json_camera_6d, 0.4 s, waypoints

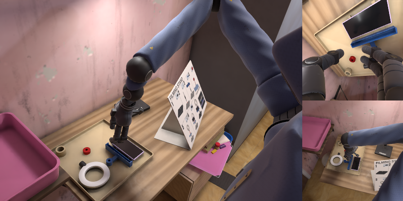R -161 138 1038, -36 66 66, 28 75 -60, 44, tips 0 -34 177, 15 33 178, -15 32 178. Base. Camera 851, 8 -81 -58
{"arm": {"position": [-0.161, 0.138, 1.038], "rotation": [0.888, 0.033, 0.459, 0.280, 0.752, -0.597], "gripper": 0.044, "thumb": [0.000, -0.034, 0.177], "index": [0.015, 0.033, 0.178], "middle": [-0.015, 0.032, 0.178]}, "base": [0.000, 0.000, 0.000]}

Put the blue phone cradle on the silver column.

{"arm": {"position": [-0.173, 0.208, 0.999], "rotation": [0.681, -0.318, 0.660, 0.692, 0.575, -0.437], "gripper": 0.044, "thumb": [0.000, -0.034, 0.177], "index": [0.015, 0.032, 0.177], "middle": [-0.015, 0.033, 0.178]}, "base": [0.000, 0.000, 0.000]}
